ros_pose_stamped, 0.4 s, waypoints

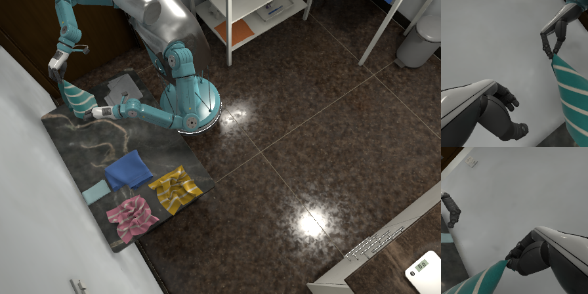R 617 -1 1112, 46 21 -86, 78 36 50, 0, tips 14 44 123, 22 49 125, 3 47 126. L 587 200 1021, 52 -47 -71, -75 14 -64, 38, tips 15 -20 124, 21 -73 125, 4 -74 125. Base. Camera 483 1157 2409, -20 -31 -93, -81 59 -3
right_pose: {position: {x: 0.6170, y: -0.0008, z: 1.1124}, orientation: {x: 0.520, y: 0.814, z: 0.219, w: 0.141}}
right_gripper: {position: 0.0000}
right_thumb: {thumb_x: 0.0138, thumb_y: 0.0435, thumb_z: 0.1235}
right_index: {index_x: 0.0219, index_y: 0.0491, index_z: 0.1253}
right_middle: {middle_x: 0.0033, middle_y: 0.0466, middle_z: 0.1259}
left_pose: {position: {x: 0.5873, y: 0.2002, z: 1.0206}, orientation: {x: -0.541, y: 0.750, z: -0.372, w: 0.079}}
left_gripper: {position: 0.0385}
left_thumb: {thumb_x: 0.0147, thumb_y: -0.0200, thumb_z: 0.1244}
left_index: {index_x: 0.0211, index_y: -0.0732, index_z: 0.1255}
left_middle: {middle_x: 0.0040, middle_y: -0.0737, middle_z: 0.1255}
base: {forward: 0.0000, left: 0.0000, turn_left: 0.000}

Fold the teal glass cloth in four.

right_pose: {position: {x: 0.6191, y: 0.0018, z: 1.1160}, orientation: {x: 0.493, y: 0.830, z: 0.227, w: 0.131}}
right_gripper: {position: 0.0002}
right_thumb: {thumb_x: 0.0178, thumb_y: 0.0645, thumb_z: 0.1145}
right_index: {index_x: 0.0189, index_y: 0.0320, index_z: 0.1173}
right_middle: {middle_x: 0.0053, middle_y: 0.0391, middle_z: 0.1213}
left_pose: {position: {x: 0.5829, y: 0.2024, z: 1.0093}, orientation: {x: -0.557, y: 0.730, z: -0.393, w: 0.049}}
left_thumb: {thumb_x: 0.0148, thumb_y: -0.0199, thumb_z: 0.1242}
left_index: {index_x: 0.0211, index_y: -0.0732, index_z: 0.1254}
left_middle: {middle_x: 0.0032, middle_y: -0.0739, middle_z: 0.1253}
base: {forward: 0.0001, left: 0.0004, turn_left: 0.000}
